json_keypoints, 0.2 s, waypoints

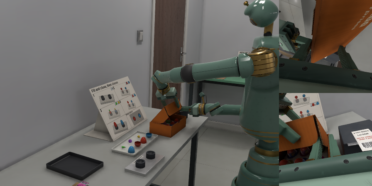R 509 -104 107, 99 -3 -14, -4 -100 -2, 18. L 542 -45 133, -23 -47 -85, 97 -3 -24, 67. Base. Camera -40 1618 650, 42 -87 -24, -90 -44 2
{"right": {"points": [390.2, -100.4, 124.5, 509.5, -85.3, 107.7, 508.2, -123.0, 106.8]}, "left": {"points": [569.7, 11.6, 235.6, 584.7, -45.9, 122.5, 500.0, -43.7, 143.9]}, "base": [0.0, 0.0, 0.000]}

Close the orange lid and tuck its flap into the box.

{"right": {"points": [381.2, -99.3, 125.9, 500.6, -84.1, 109.1, 499.3, -122.1, 108.3]}, "left": {"points": [569.5, 11.0, 234.0, 583.7, -46.5, 121.2, 501.0, -44.5, 142.1]}, "base": [0.1, 0.1, 0.000]}
